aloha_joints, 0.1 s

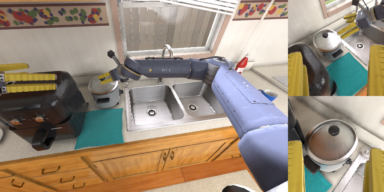R joints 84 26 -87 108 -164 68 45, 703 42 270, 72 46 -52, 54 -84 1, 110. L joints 54 61 -18 143 -132 88 7, 492 239 427, 73 -53 -44, -60 -80 -3, 110. Camera 101 -18 640, 71 -16 -68, -21 -98 0
[0.935, 1.068, -0.310, 2.497, -2.306, 1.541, 0.119, 1.00, 1.465, 0.450, -1.512, 1.885, -2.864, 1.188, 0.778, 1.00]

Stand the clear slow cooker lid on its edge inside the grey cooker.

[0.932, 1.069, -0.307, 2.497, -2.303, 1.538, 0.118, 1.00, 1.507, 0.324, -1.547, 1.714, -2.844, 1.251, 0.816, 1.00]
